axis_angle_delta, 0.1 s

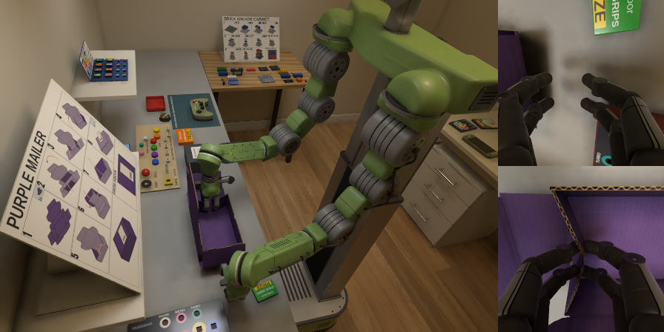R 470 -88 830, -1 -1 -100, -6 100 -1, 0, tips 18 -5 145, 18 9 144, -18 5 142, -18 -10 144. L 451 246 825, 2 -29 -96, -5 96 -29, 36, tips 18 8 147, 18 -44 147, -18 -45 147, -18 7 147. Base. Camera 607 677 1767, -25 -69 -68, -96 24 11

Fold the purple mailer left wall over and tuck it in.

right position: 0.1 -0.8 -0.2; rotation: -0.08 0.11 -0.99 0.5; thumb: 0.0 1.8 -1.1; index: 0.0 -1.2 -0.4; middle: 0.1 -1.0 -0.4; ring: 0.0 1.4 -0.7
left position: 0.3 -0.5 0.7; rotation: -0.10 -0.05 -0.99 0.3; gripper: 3.6; thumb: 0.0 -0.1 0.0; index: 0.0 0.0 0.0; middle: 0.0 0.0 0.0; ring: 0.0 0.0 0.0
base: 0.0 0.0 0.0
